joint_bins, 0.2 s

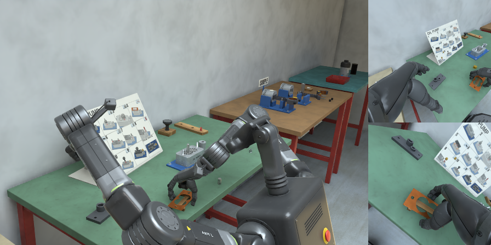R joints 143 22 -97 123 81 -78 93, 460 10 15, 1 1 -100, 98 19 1, 66, tips 15 6 125, 24 88 125, 6 87 125, -9 40 66, -21 39 59. L joints -1 123 50 72 143 -82 10, 523 333 260, -13 -49 -86, -97 26 0, 96, tips 15 12 123, 21 -106 124, 4 -106 125, -13 -107 122, -28 -104 102. Torso joints 79. Base. Camera -206 965 714, 55 -77 -33, -80 -59 5

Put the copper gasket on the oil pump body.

128 128 128 128 128 128 128 155 127 131 128 128 124 128 128 124 128 128 128 128 128 128 128 128 128 128 128 128 128 128 255 128 128 128 128 128 128 128 128 128 128 128 128 128 128 128 128 128 128 128
